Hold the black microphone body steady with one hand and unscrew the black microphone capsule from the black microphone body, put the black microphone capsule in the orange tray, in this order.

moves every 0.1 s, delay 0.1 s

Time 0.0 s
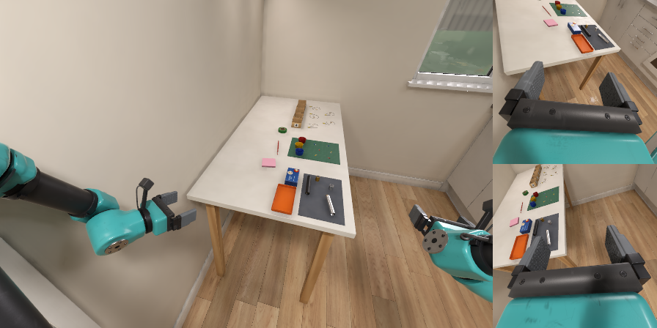C536 R626613349528527592595506469094 L454621363568524569572498430094

hold
R499501502499500501500 L504501502499500500500
R498502506497499503500 L511503506498500501500
R497505512494499505500 L521506513496499502500
R496508517490498507500 L531508519493498503500
R494510521488497510500 L539510523492498504500
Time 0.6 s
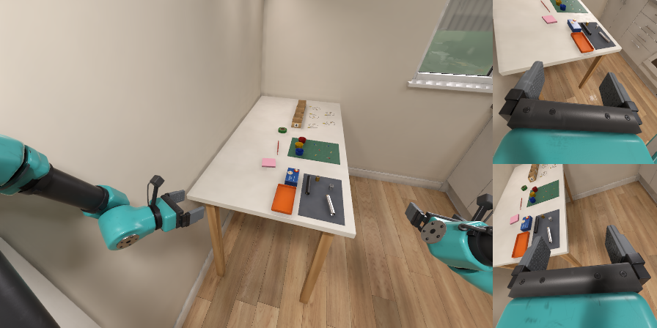C536 R625615354524537590595510470094 L463623368566530568573496431094

R493510522488496511500 L542511525491498505500
R492510524488496511500 L544511527490498505500
R492510524488495512500 L544511527491498505500
R492510524489493513500 L545512527491498505500
R492510523489492514460 L545512526490497505460
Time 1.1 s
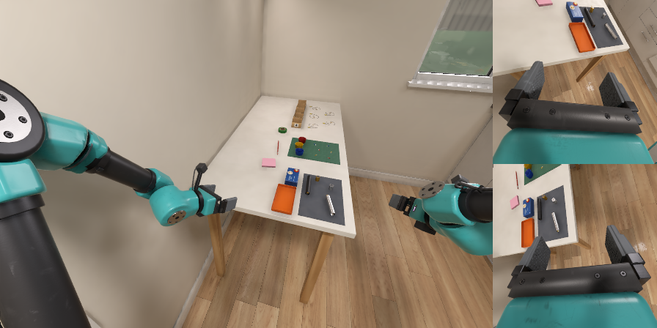C536 R620620366506559580594524475094 L486630383561547564576491435094

R492510523490492514460 L545511526491497505460
R491509524491492513460 L544511527491497506460
R490507525493491514464 L544512527491497506500
R491508524493491515500 L544511527492497506500
R492508524495491516500 L545511527492496506500
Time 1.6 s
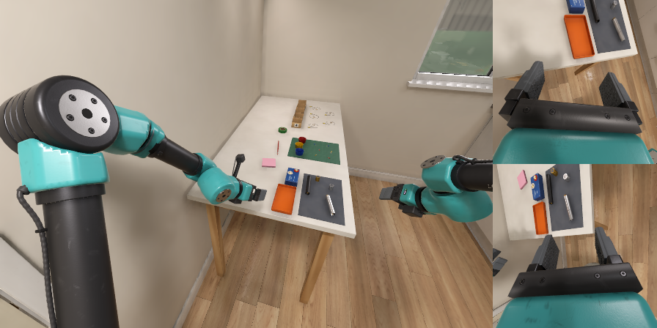C536 R615625379477570568588545483053 L510636398551564558580489441086

R491507524496491516500 L543511526492496506460
R491507524497491516500 L543511527493495506500
R491507524497490516500 L543511528494495506500
R492507523498491517500 L543511527495495506500
R491507524498491517500 L543512527494494506500
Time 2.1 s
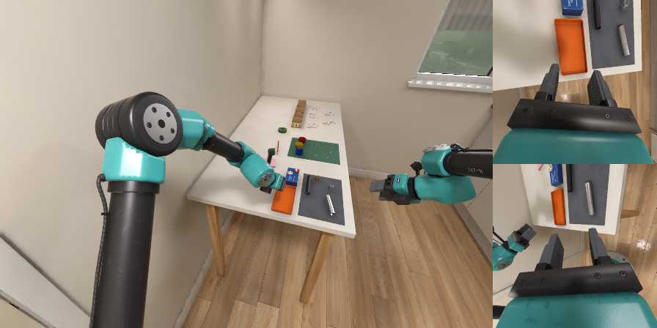C536 R610629392446563556573568493044 L533642413538576552586491450046

R492506524498490517500 L543512527494494506500
R492506524499490517500 L542512527494494506500
R492506523499491517500 L542512526495494506500
R492507524499491518500 L543514527495494505500
R492506523499491517500 L541515527495494505500
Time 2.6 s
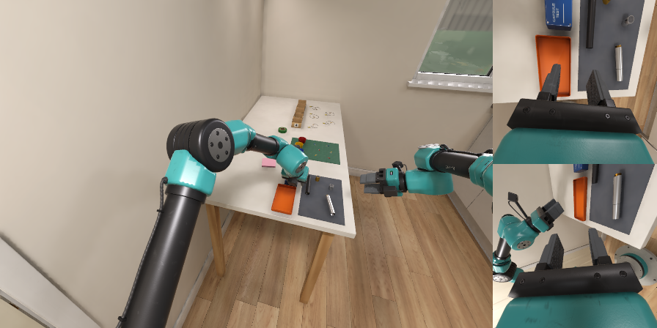C536 R605632405420544542549587502044 L556649428524585546592495461046

R492506524499491517500 L541517528495494505500
R493505523500492517500 L535521526495494504500
R494506522500493516500 L529527524495495504500
R494504517500494512500 L518526519497496503500
R495503512500496509500 L509522512498497502500
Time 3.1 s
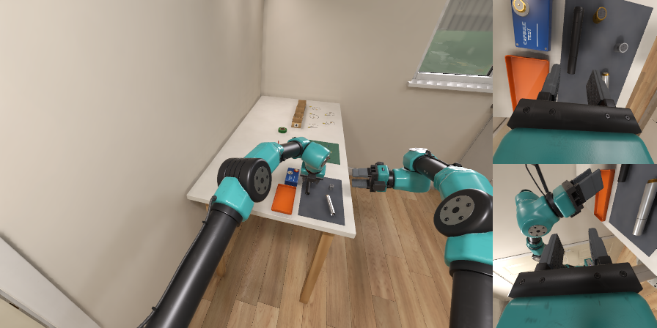C536 R601635416406520528522597505044 L573661441513591539596499471046

R497501507500498505500 L502513507499498501500
R500501503500499502500
hold
hold
L499501501
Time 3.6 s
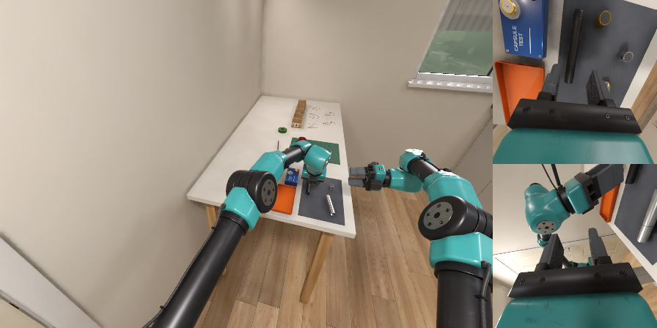C536 R601635418405515526517598506044 L574664443511592538596500472046

L498506504
L498513508500500500492
L500521511
L501524511500501500489
L501520508
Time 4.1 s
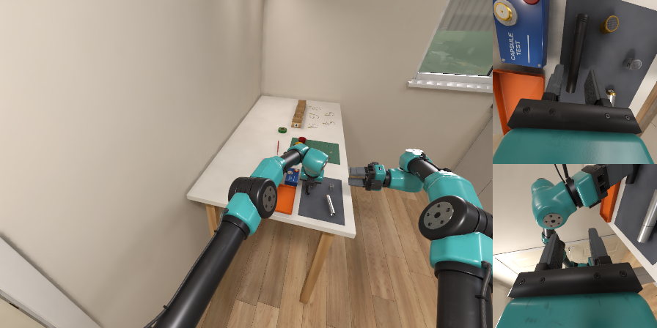C536 R601635418405515526517598506044 L573672447511592538596500472035

L501513505
L502508503
L501504502
hold
hold
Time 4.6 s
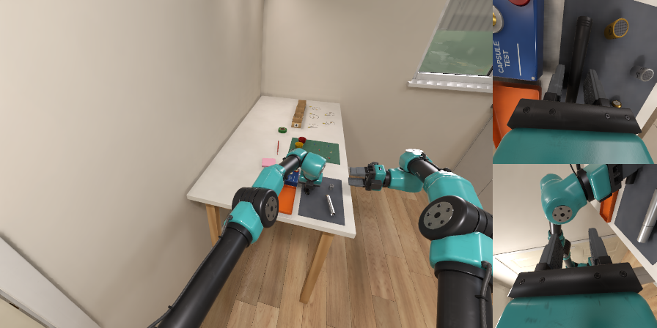C536 R601635418405515526517598506044 L574677449511592538596500471035

L500500500500500500466
hold
hold
hold
hold
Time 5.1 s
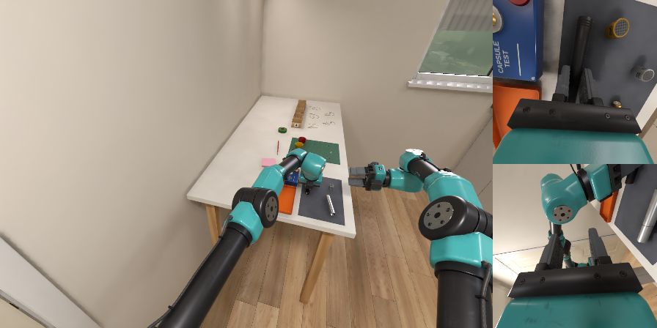C536 R601635418405515526517598506044 L574677449511592538596500471019

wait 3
R499500500500500501500 L500492500
R498501500 L500484500501501500500
R497503500499499502500 L500478500502507502500
R496503501499499503500 L500479500504513504500
R496504501499499503500 L499478499505516505500
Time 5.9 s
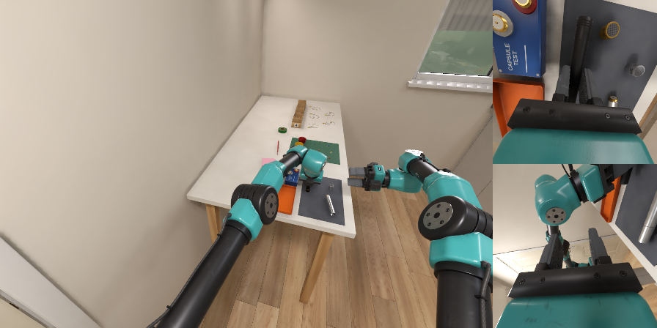C536 R600636418404514525516599505044 L574671449512591539594502467019

R495503500499499503500 L499479497505517505500
R494504501499499504500 L498480495505517504500
R494503501499498504500 L497480494505517504500
R494502501499498504500 L496481492504516505500
R494500501499499504500 L495482490504516505500
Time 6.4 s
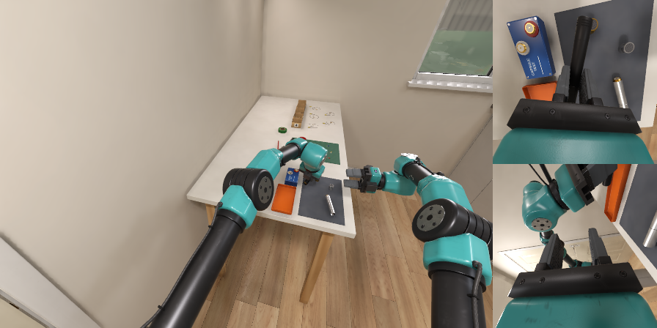C536 R597638418403508522508600503044 L573659447517589543577515438019

R493500501499499503500 L494482489505517505500
R493500501499498503500 L494484488505517505500
R493500501499498504500 L494484487505517505500
R493500500499499504500 L494485487505516504500
R493498500499499504500 L493485487505516504500
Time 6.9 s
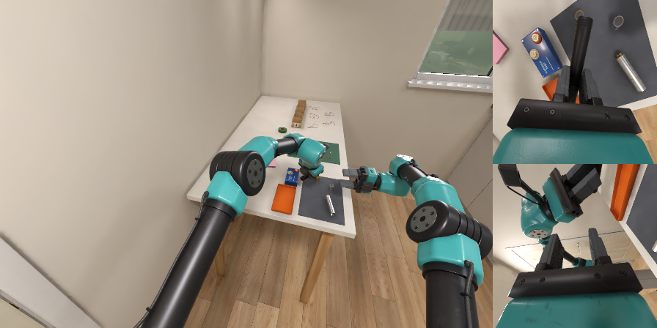C536 R593638419402501520502600501044 L570650440522586545552528420019

R494498501499499503500 L493485487504516505500
R494499501499498503500 L493485487504517505500
R493499501499498504500 L493486486505517505500
R493499501499499504500 L493486486505516505500
R494499500499499503500 L494486486504516504500
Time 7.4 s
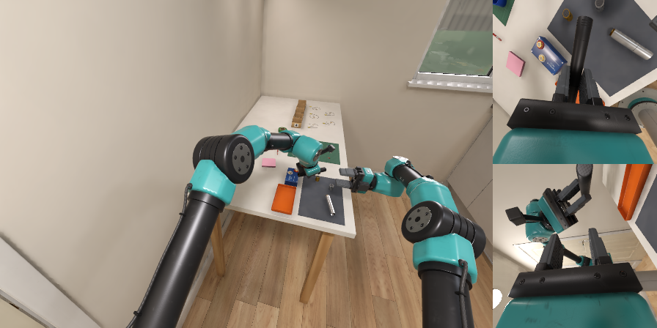C536 R590637419402496517496600500044 L566643433528585545525539411019

R494499500499499503500 L493486486504517504500
R493499501499498504500 L493486487505517505500
R494498501499498504500 L494487487505515505500
R494498501499499503500 L494488488504514504500
R496498501499499502500 L495490491503511503500
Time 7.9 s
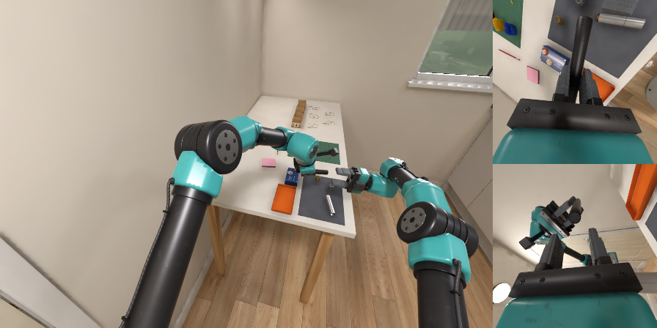C536 R586636419402490514489599497044 L563636426534584543494548412019

R497500500 L497494494502507502500
R499501500500500501500
L500499499500501500500
L500500500
hold
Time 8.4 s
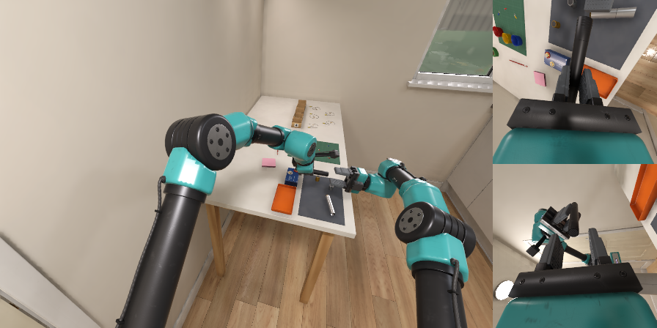C536 R585636419402487514487599496044 L562633423536584542482550415019

R499499500500500500497
R494498501498500500500
R489497503497499500488
R485497504497499501500
R483497504496499501495
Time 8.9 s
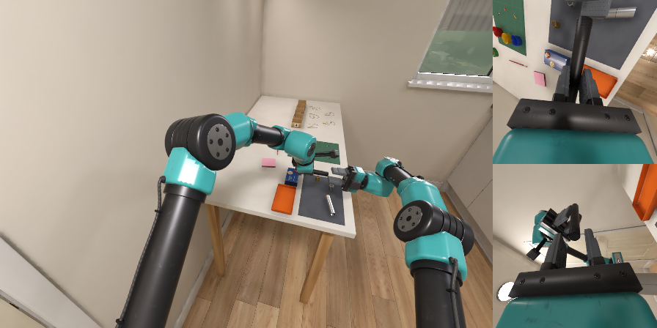C536 R581635420402487513486599493032 L561633423536584542482550415019

R485498502
R490498501
R496499501
hold
hold
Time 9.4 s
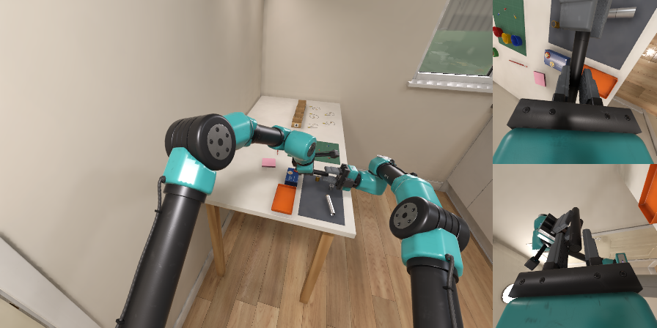C536 R576634421402487513486599490027 L562633423536584542482550415019

R500500500500500500472
hold
hold
hold
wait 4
R500500500501500500500
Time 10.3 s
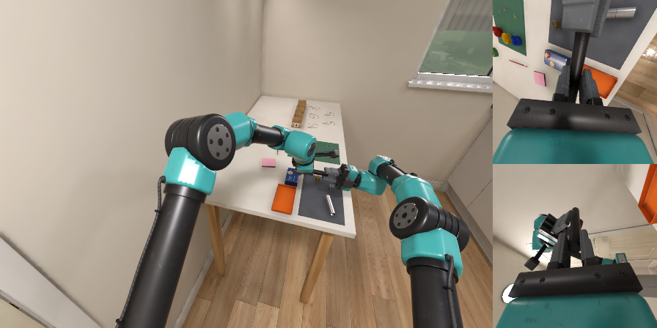C536 R576634421402488513486599490019 L561633423536584542482550415019

R500500500509501499500
R500500500520502497500
R500500500534504495500
R500500500545506493500
R500500500550507492500
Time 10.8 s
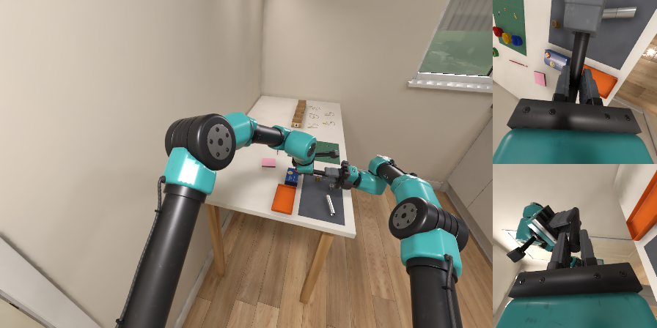C536 R576634421402487513493593537019 L561633423536584542482550415019

R500500500552507492500
R500500500551507492500
R500500500552507492500
R500500500551507492500
R500501500551507492500
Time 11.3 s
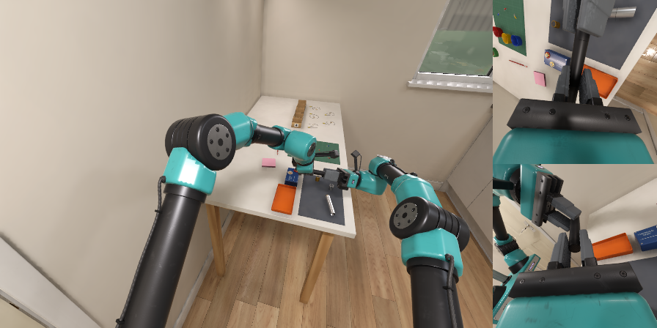C536 R576634421402488513510521597019 L561633423536584542482550415019

R500500500552507492500
R500500501552507492500
R500500501552507492500
R500501501551507492500
R500500500551507492500
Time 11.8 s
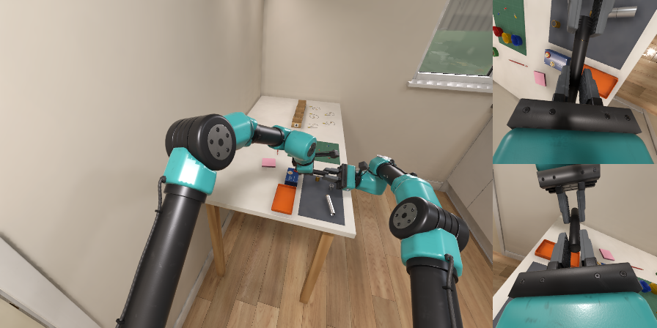C536 R576634421402487513518431570019 L561633423536584542482550415019

R500500500552507492500
R500500501551507492500
R500500501551507492500
R500500501551507492500
R501500501552507492500
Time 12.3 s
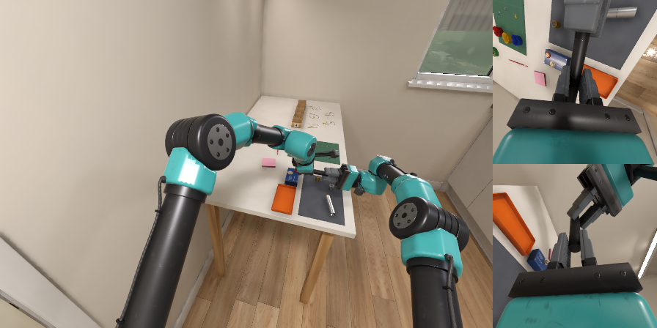C536 R576634421402488513510402480019 L562633423536583542483550415019

R501500501552507492500
R501500500551507493500
R501500500551507493500
R501500500551507492500
R501499500552507492500
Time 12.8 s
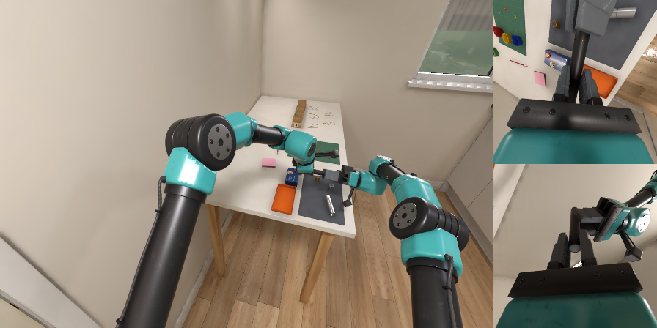C536 R577635421402488513493461408019 L562633423536583542483550415019

R501500501552507492500
R501500501552507492500
R502500500551507493500
R502500500551507493500
R502500500549507493500
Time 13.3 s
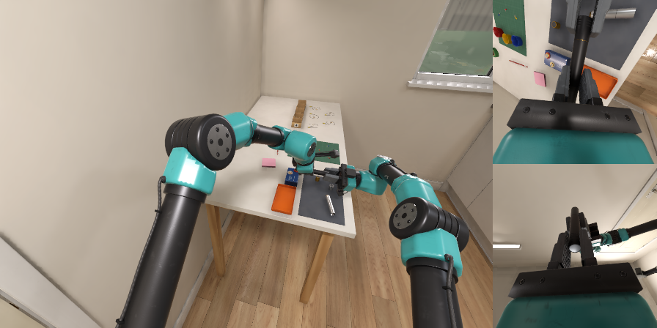C536 R577635421402488513483555418019 L562633423536583542482550415019

R502500500543506493500
R502500500529504496500
R502500500512502499500
R502500500503501500500
hold
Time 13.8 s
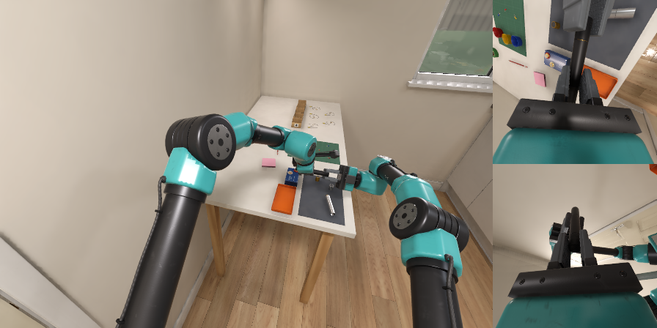C536 R577635421402488513483586451019 L562633423536583542482550415019

R501500500499500500510
hold
R500500500
R499500500488499502500
R499499500471497505500
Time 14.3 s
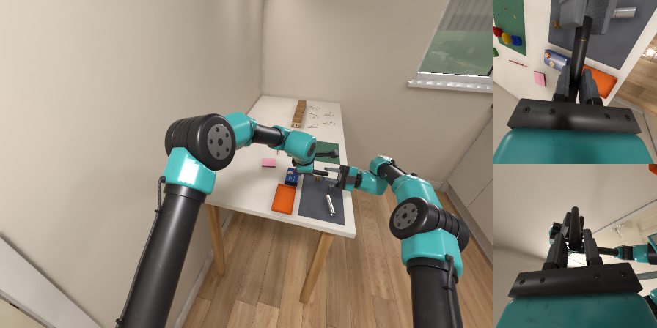C536 R577635421402488513483581445029 L561633423536584542482550415019

R499499500459495507500
R499500500452494508500
R499500500449493508500
R500500500448493508500
R500500500448493508500
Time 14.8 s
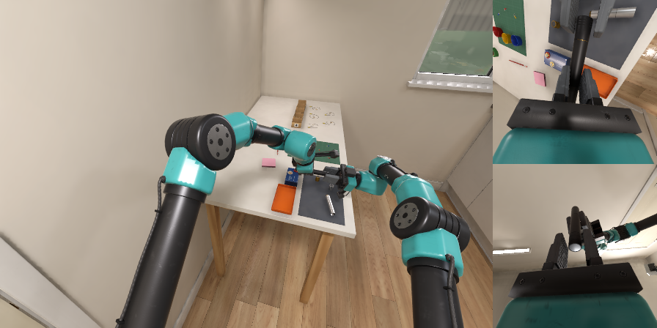C536 R577634421402487513486507401029 L561633423536584542482550415019

R500500500448493508500
R499500500448493508500
R499500500449494508500
R500500500448494508500
R501500500448493508500
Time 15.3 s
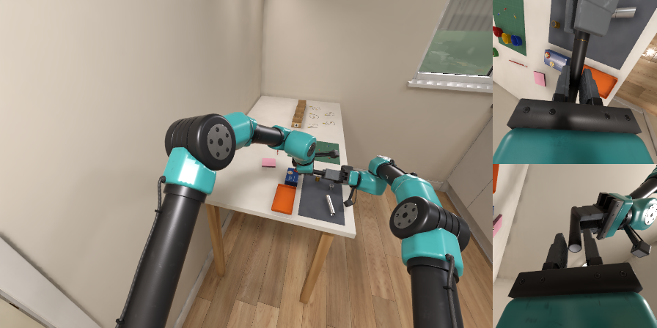C536 R576634421402488513501421439029 L562633423536584542482550415019

R500500500448493508500
R500500500449494508500
R500500500448494508500
R500500500448493509500
R500500500449493509500
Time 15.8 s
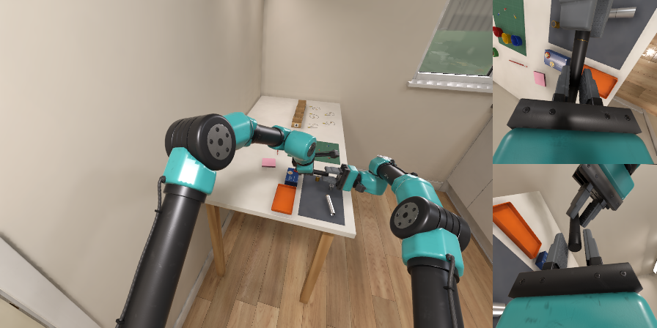C536 R576634421402488513516407532029 L561633423536584542482550415019

R500500500449493508500
R500500500449494508500
R500500501448494508500
R500500500448493508500
R500500500448493508500
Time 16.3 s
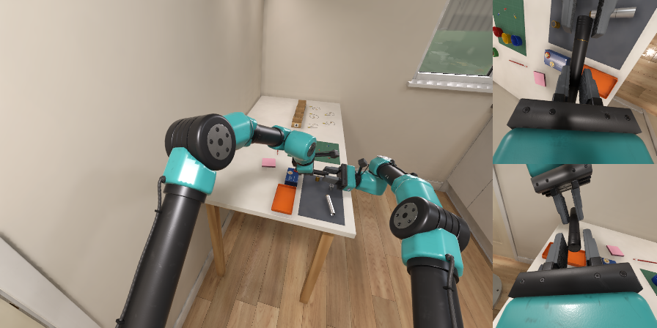C536 R576634421402488513516477596029 L561633423536584542482550415019

R500500500448493508500
R500500500449494508500
R500500500448494508500
R500500500452494508500
R500500500456494507471
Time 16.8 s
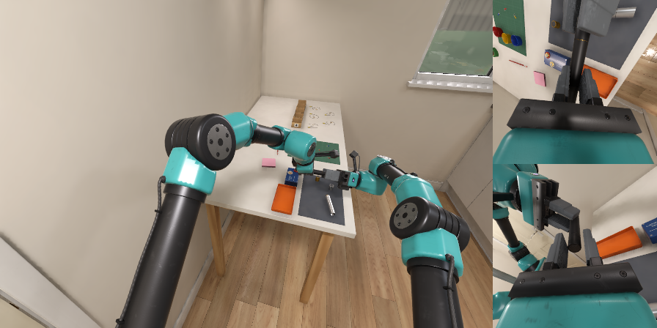C536 R576634421402487513501567574029 L562633423536584542482550415019

R500500500468496505500
R500500500485498502500
R500500500506501499500
R500500500526503496500
R500500500541505494500
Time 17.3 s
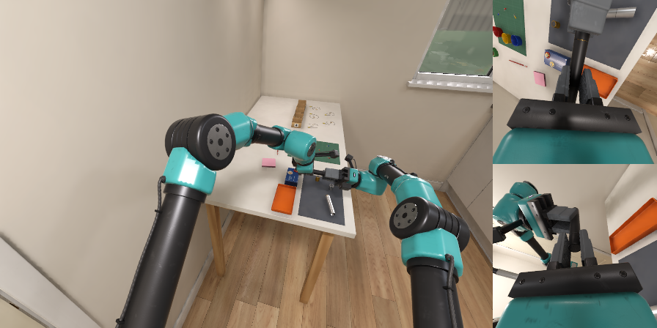C536 R576634421402487513499575566019 L562633423536584542482550415019

R500500500548506492500
R500500500551507492500
R500500500551507492500
R500500501552507492500
R500500501553507492500
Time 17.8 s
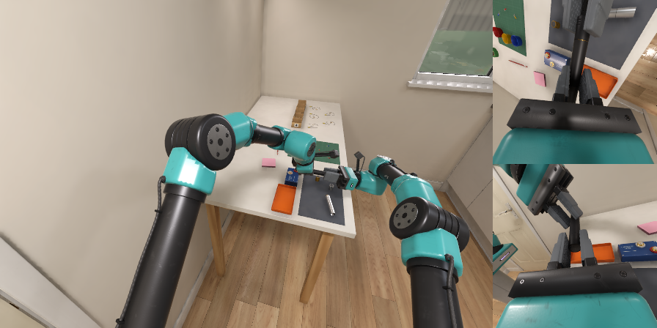C536 R576634421402487513513499599019 L562633423536583542482550415019

R500500500552507492500
R500500500552508492500
R500500501551507492500
R500500501552507492500
R500500500551507492500
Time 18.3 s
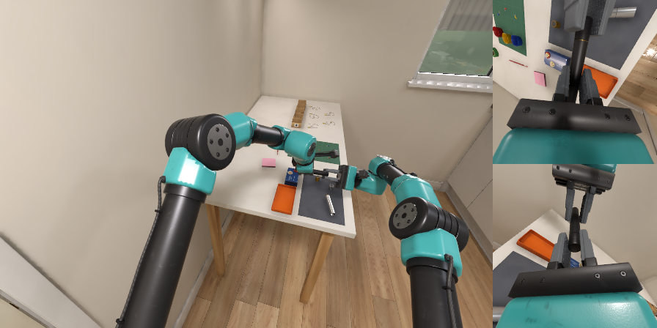C536 R576634421402488512517412544019 L561633423536583542482550415019

R500500500552508492500
R500500501552507492500
R501500501552507492500
R501500500552507492500
R501500500551507492500
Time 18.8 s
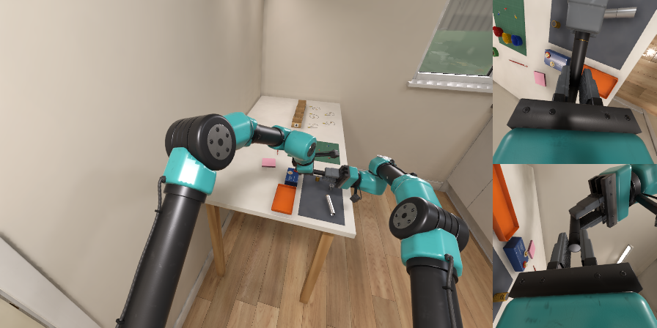C536 R577634421402488513504414449019 L562633423536583542483550415019

R501500500551507492500
R501500500552507492500
R501500500552507492500
R501500500552507492500
R501500500552507492500
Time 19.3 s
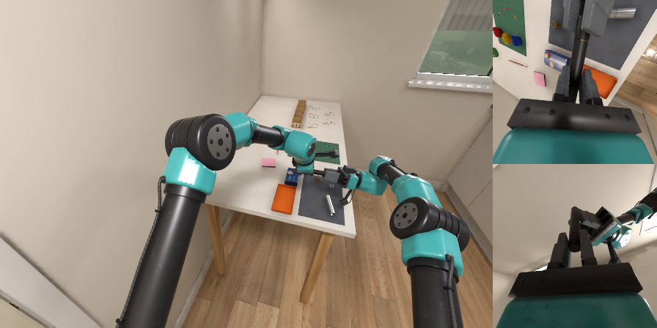C536 R577635421402488513488494401019 L562633423536583542482550415019

R501500500552507492500
R502500500553507492500
R502500500550507492500
R502500500545506493500
R502500500532504495500
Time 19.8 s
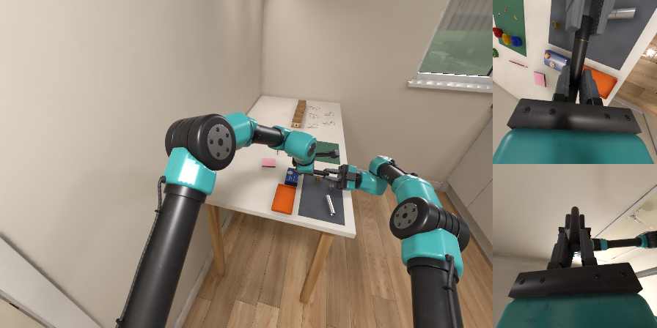C536 R577634421402488513483577439019 L562633423536583541482550415019

R502500500515502498500
hold
hold
R501500500500501500510
R500500500497500501500
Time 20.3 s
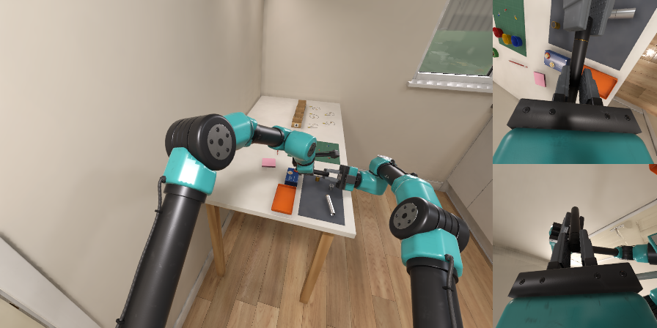C536 R577634421402488513483585451024 L562633423536584542482550415019

R499500500483498503500
R499500501467496505500
R499499500456494507500
R499500500450494508500
R499500500449494508500
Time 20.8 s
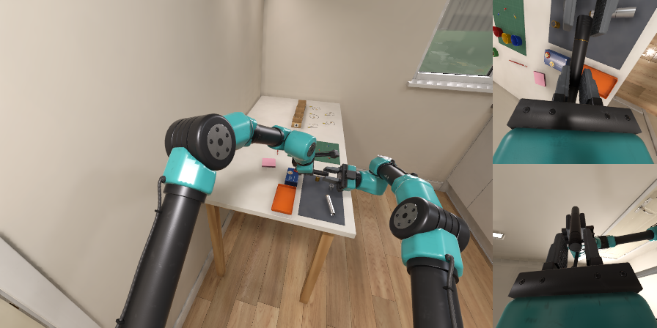C536 R577634421402487513483539409029 L561633423536584542482550415019

R500500500449493508500
R500500500448493508500
R500500500448493508500
R500500500448493508500
R500500500449494508500
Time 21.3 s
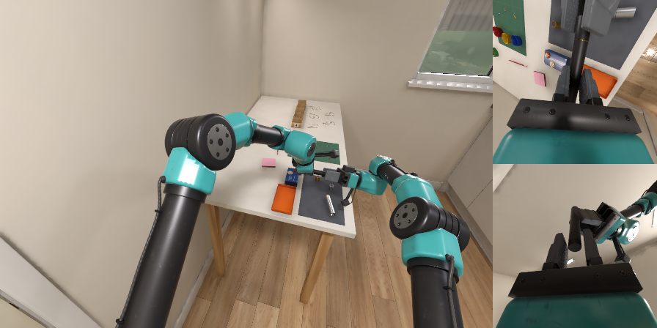C536 R577634421402488513496445417029 L562633423536584542482550415019

R500500500449494508500
R500500500448493508500
R500500500448493508500
R500500500448494508500
R500500500449494508500
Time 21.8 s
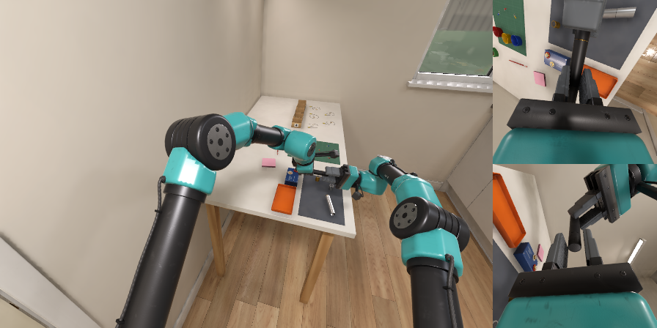C536 R577634421402488513512401499029 L562633423536584542482550415019

R500500500448493509500
R500500500448493509500
R500500500448494508500
R500500500448494508500
R500500500449493508500
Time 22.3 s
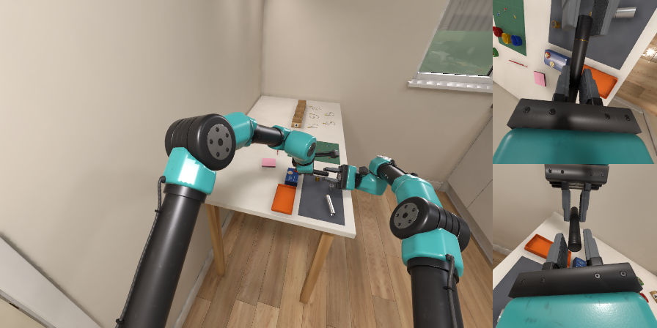C536 R577634421402488513518439577029 L562633423536584542482550415019

R500500500449493508500
R500500500448493508500
R500500500448494508500
R500500500448494508500
R500499500449494508500
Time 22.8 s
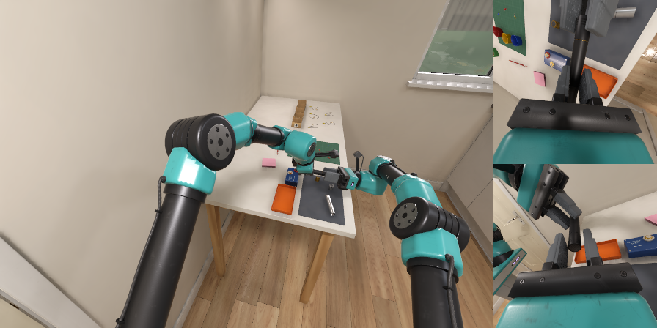C536 R577634421402488513507540591029 L561633423536584542482550415019

R500500501452494508500
R500500500458495507471
R500500500473496504500
R500500500491498501500
R500500500513502498500
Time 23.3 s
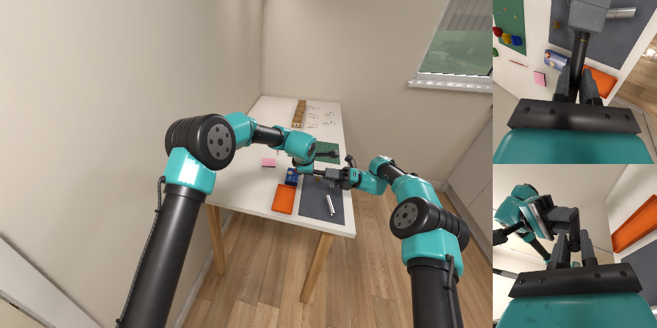C536 R577634421402488513496585552019 L561633423536584542483550415019

R500500500531504495500
R500500500544505493500
R499500500549506492500
R500500500551507492500
R500500500552507492500
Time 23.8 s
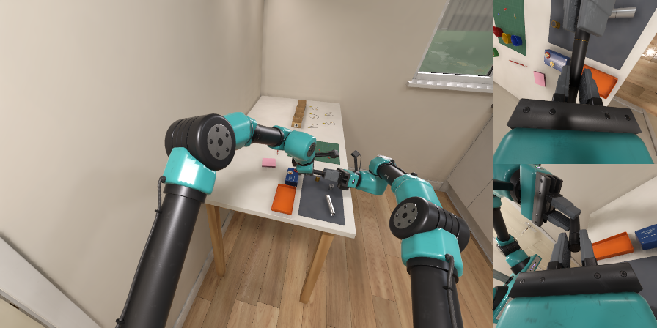C536 R577634421402488513510523597019 L561633423536583542483550415019

R500500500552507492500
R500500501552507492500
R500500501552507492500
R500500500553507492500
R500500500552507492500
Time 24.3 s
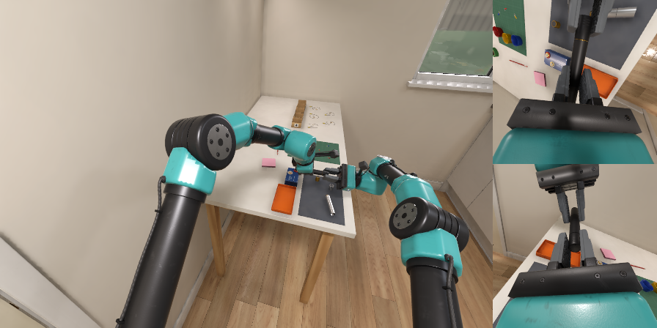C536 R577634421402487513518431570019 L562633423536583542482550415019

R500500501552507492500
R500500501552507492500
R500500500552508492500
R500500500552508492500
R500500501552507492500
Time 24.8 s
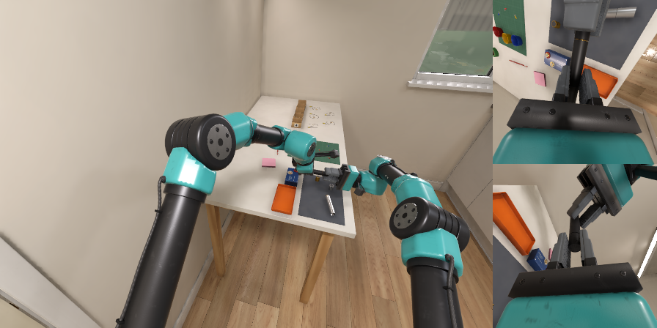C536 R577634421402488513510402480019 L562633423536583542482550415019

R501500501552507492500
R501500500552507492500
R501500500552507492500
R501500500552507492500
R501500500551507492500
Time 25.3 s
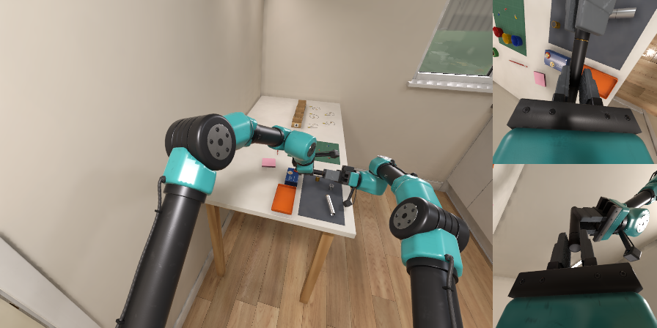C536 R577634421402487513493462408019 L562633423536583542483550415019

R501500500551507492500
R501500501552507492500
R501500501552507492500
R502500500551507492500
R502500500548507493500
